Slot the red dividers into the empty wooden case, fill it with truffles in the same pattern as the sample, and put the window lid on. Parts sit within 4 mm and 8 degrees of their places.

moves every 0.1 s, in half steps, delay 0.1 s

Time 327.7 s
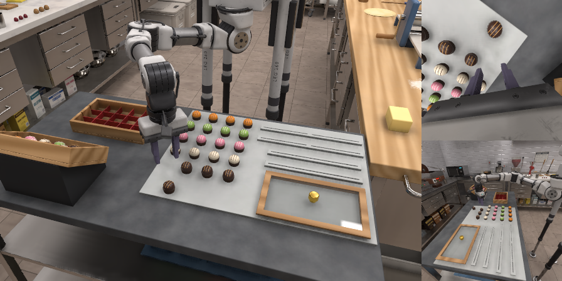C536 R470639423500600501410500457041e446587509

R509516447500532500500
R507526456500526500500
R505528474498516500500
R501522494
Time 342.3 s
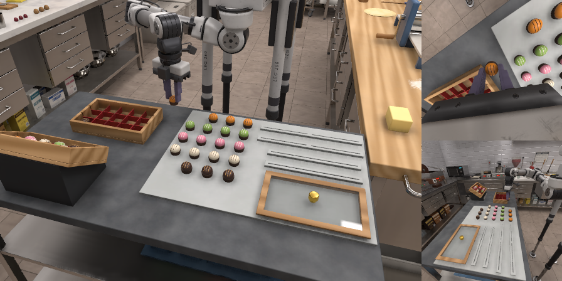C536 R466631491500600500580500441028e432586571

R383496497500564502500
R383500499500562502500
R383500499500562502500
R383502497500564502500
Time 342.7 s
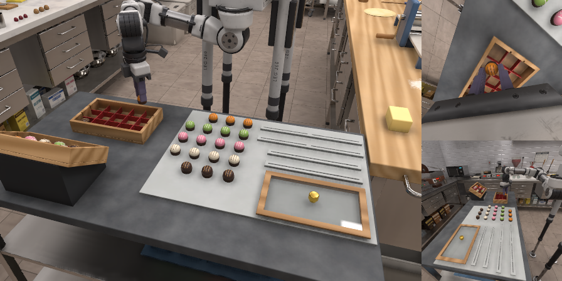C536 R441630491501600500544500410028e433585578

R383504497498564502500
R385506497499562504500
R391508498501560504500
R401512497500554502500
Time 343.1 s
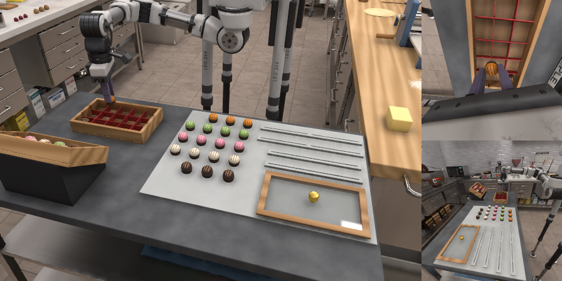C536 R412631490501600500492500400028e433584576

R430518497498538502500
R458520497500520502500
R483514498500508502500
hold
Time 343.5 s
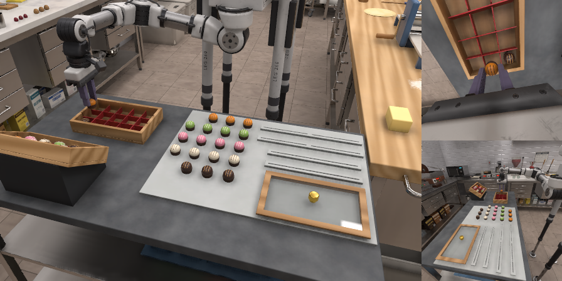C536 R402634490501600500473500404028e432585573

hold
hold
R500500498
hold
hold
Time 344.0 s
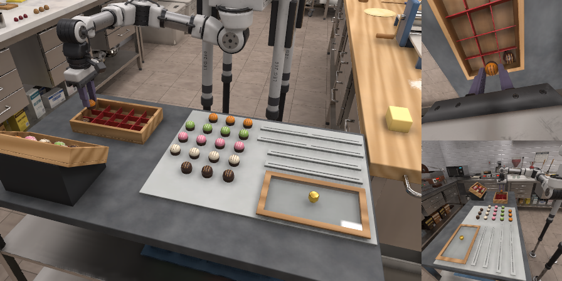C536 R402635490500600500472500404028e432585573

hold
R500508500
R500520500
R500534500
R498540500
